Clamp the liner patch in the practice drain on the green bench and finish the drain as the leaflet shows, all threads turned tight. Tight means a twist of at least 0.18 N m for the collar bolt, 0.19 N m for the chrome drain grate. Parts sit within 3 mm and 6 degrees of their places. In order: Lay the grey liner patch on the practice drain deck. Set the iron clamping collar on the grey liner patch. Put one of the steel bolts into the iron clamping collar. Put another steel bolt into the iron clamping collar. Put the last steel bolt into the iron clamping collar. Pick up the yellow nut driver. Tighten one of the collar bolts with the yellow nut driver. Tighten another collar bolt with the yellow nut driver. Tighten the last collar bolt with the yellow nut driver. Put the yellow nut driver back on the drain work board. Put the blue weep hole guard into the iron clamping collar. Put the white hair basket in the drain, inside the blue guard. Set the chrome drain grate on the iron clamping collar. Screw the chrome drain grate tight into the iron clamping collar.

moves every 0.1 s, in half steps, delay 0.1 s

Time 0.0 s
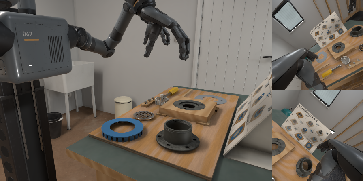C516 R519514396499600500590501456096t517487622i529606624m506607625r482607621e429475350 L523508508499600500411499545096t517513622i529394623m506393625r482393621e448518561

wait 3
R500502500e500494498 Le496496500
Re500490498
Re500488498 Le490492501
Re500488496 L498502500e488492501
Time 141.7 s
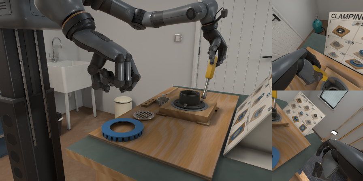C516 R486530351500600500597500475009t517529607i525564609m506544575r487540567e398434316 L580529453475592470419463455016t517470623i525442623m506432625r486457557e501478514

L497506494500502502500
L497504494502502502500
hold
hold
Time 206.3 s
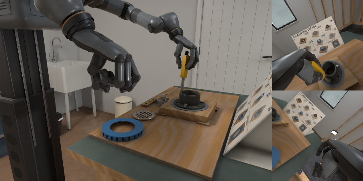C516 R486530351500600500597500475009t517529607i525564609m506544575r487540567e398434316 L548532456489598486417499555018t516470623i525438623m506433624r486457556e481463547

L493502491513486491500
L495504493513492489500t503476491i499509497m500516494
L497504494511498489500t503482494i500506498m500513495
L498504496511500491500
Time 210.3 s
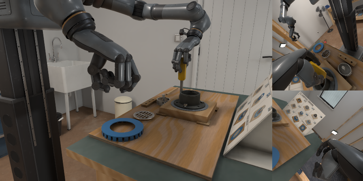C516 R486530351500600500597500475009t517529607i525564609m506544575r487540567e398434316 L546535456499600501553500585033t517478623i526429625m506428625r487460563e497463531

L498500498500396498500
L498502498500410500500
L500502496498424500500
L500502496498430498500
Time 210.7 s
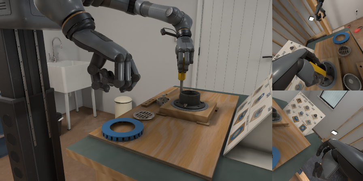C516 R486530351500600500597500475009t517529607i525564609m506544575r487540567e398434316 L546534455500600501486499599033t517478624i526429625m506428625r487460566e489455541

L500500498498432498500e474508522
L498500496498432498500e468546521
L500500498498428498500e467578513
L502498498498416498500
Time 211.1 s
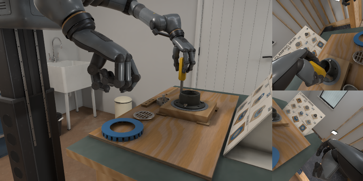C516 R486530351500600500597500475009t517529607i525564609m506544575r487540567e398434316 L546535455499600501445499584033t517478624i526429625m506428625r487460566e485458544

L504498500498402498500
L506498499498396498500
L506500499498394500500
L504498498500392500500
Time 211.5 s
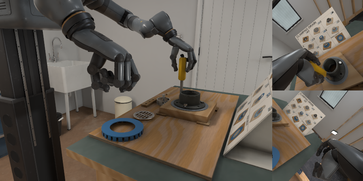C516 R486530351500600500597500475009t517529607i525564609m506544575r487540567e398434316 L546534454500600499402500522033t517478624i526429625m506428625r487460566e481481539

L502498498502398500500e530568416
L500500498502434500500
hold
L498502502502496500500
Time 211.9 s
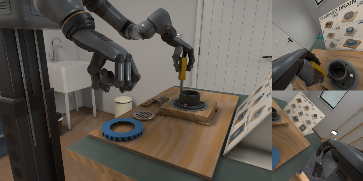C516 R486530350500600500597500475009t517529607i525564609m506544575r487540567e398434316 L547534454500600499407500464033t517478624i526429625m506428625r487460566e485490527

hold
hold
Lt500494500i499506500m500505500
L500500498500504500500
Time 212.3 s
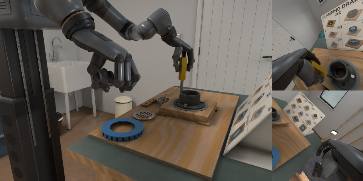C516 R486530351500600500597500475009t517529607i525564609m506544575r487540567e398434316 L546534454500600500407500464033t517478624i526429625m506428625r487460566e485490527

L500500498500514500500t500494500i499506500m500505500
L500500500500530500500t500499500i500502500m500505500
L498500502502562500500t500493498i500504499m500503499e489452553
L496500504502592500500t502481494i499510497m500508496r500500498
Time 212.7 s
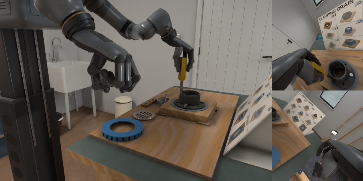C516 R486530351500600500597500475009t517529607i525564609m506544575r487540567e398434316 L547534454500600500402500480024t517474624i525434625m506434625r487460566e484485533

L496502504500604500500t503471489i499514495m500513494r500500497
L496502502500608500500t502474490e489406555
L496502502500602500500t502474490i499514495m500514494r500500497
L496502502500592502500r500500497
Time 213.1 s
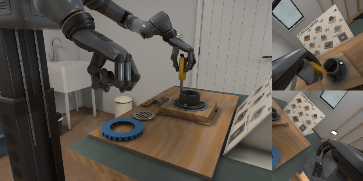C516 R486530351500600500597500475009t517529607i525564609m506544575r487540567e398434316 L546535454500600501415500553019t518471623i525436624m506433624r487460563e482467545

L498502502500582502500i499513496e524428496
L500502504500576500500t502475491m500514495r500500497
L500502504502572500500
L500502504502572502500t501476491i499512496m500513495r500499497
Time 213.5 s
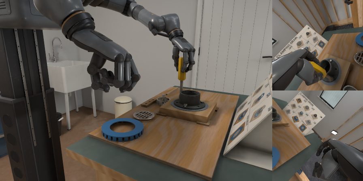C516 R486530351500600500597500475009t517529607i525564609m506544575r487540567e399434316 L546534455501600500454500589019t517471623i525436624m506434624r487460560e485457544

L498502502500580502500t501477492
L498502502500588502500r500499498
L500500502500596502500r500499499
L502500502500606500500t501478493i499511497r500499499
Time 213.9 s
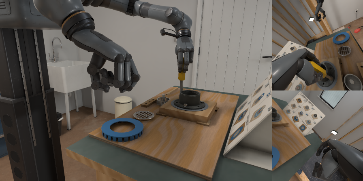C516 R486530351500600500597500475009t517529607i525564609m506544575r487540567e399434316 L546534455501600500508500600019t517471623i525436624m506433624r487459558e491459538

L504500502502608500500
L504500500504610500500e553524408
L502500500504610500500m500512496e551504408
L504500500502608500500t502478493i499510497
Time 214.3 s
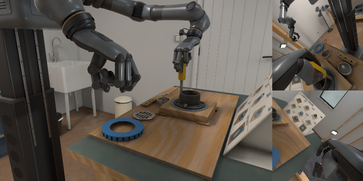C516 R486530351500600500597500475009t517529607i525564609m506544575r487540567e399434316 L546535456500600499576500565019t517471623i525437624m506434624r486458557e501467523

L504500500502574500500t502479493
L500500500502532500500
Lm500512495
L500500504502500498500
